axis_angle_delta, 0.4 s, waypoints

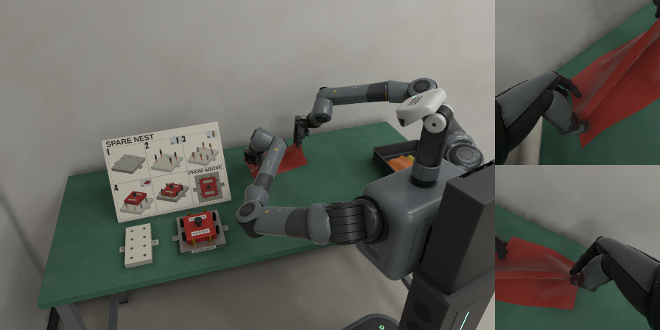R 692 -43 907, 6 25 -97, 96 -29 -2, 0, tips 15 33 124, 23 47 124, 6 44 66, -13 42 58. L 701 147 846, -2 0 -100, -100 9 3, 33, tips 17 -12 124, 27 -80 125, 6 -44 75, -13 -40 67. Base. Camera -461 745 1778, 74 -35 -58, -47 -88 -6

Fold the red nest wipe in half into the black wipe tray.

right thumb: 0.2 1.1 -0.3; index: -0.1 -0.6 -0.2; middle: 0.0 0.0 0.0; ring: 0.0 0.0 0.0
left position: 0.0 0.0 -0.9; gripper: 3.3; thumb: 0.0 0.0 0.0; index: 0.0 0.0 0.0; middle: 0.0 0.0 0.0; ring: 0.0 0.0 0.0
base: 0.0 0.0 0.0
